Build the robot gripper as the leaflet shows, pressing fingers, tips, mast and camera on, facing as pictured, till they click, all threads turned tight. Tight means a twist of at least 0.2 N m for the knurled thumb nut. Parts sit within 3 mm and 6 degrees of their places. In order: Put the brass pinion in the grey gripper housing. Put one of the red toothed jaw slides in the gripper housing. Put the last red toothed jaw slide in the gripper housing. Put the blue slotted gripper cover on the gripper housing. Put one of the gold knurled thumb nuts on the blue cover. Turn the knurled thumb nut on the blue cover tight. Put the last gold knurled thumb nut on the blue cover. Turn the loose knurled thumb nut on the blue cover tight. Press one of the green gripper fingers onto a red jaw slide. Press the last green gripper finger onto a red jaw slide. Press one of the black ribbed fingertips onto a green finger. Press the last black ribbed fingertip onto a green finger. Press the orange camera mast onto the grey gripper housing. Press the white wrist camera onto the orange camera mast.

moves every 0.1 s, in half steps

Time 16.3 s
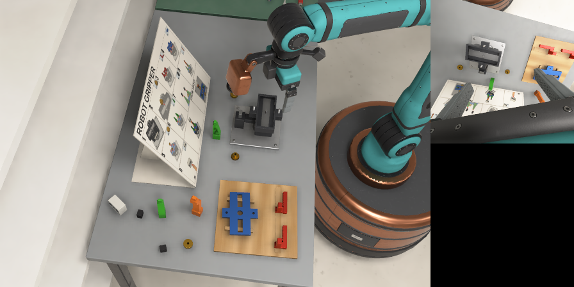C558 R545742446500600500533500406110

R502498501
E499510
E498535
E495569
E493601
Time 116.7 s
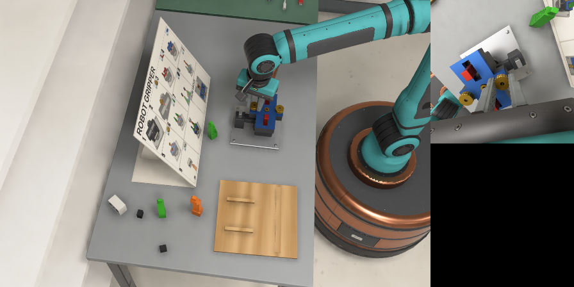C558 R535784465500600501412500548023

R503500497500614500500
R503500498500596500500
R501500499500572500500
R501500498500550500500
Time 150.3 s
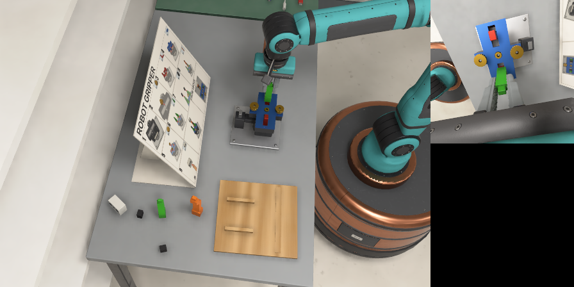C558 R545773473499600500401499511017

hold
hold
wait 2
R502496502
R502494502
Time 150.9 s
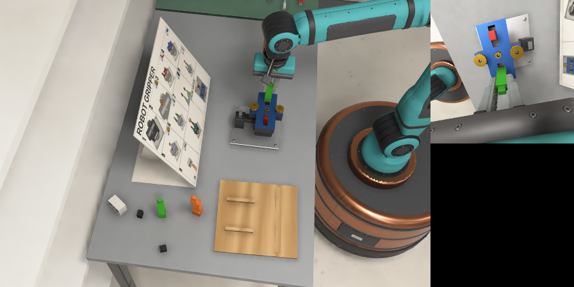C558 R545773473499600500401499511017

hold
R502494500
hold
hold
R502498500
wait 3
R502498500500500500514
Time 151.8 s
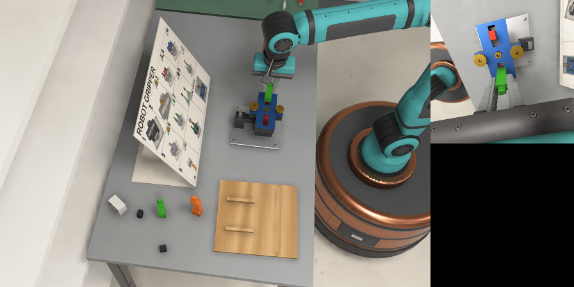C558 R545773473500600500401500511017

hold
hold
hold
R502492502
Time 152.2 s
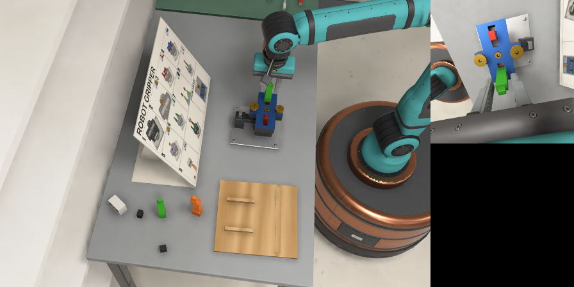C558 R545773473500600500401500511031

R502476502
R502456500
R502440500
R499436492
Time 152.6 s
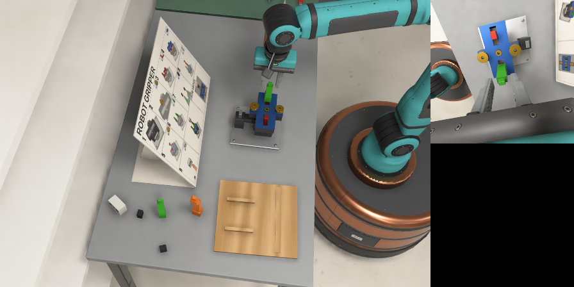C558 R545765473500600500401500511031

R493448477
R478464452502498500507
R459484422506496499500
R442494398510494499500
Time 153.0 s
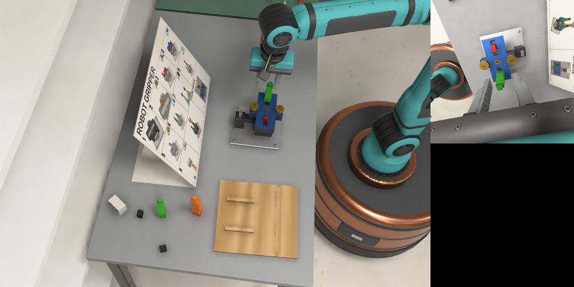C558 R540759463500600502401499510038

R429502383512492499500
R422506379514492499500
R416508381514492499500
R412510384514492499500
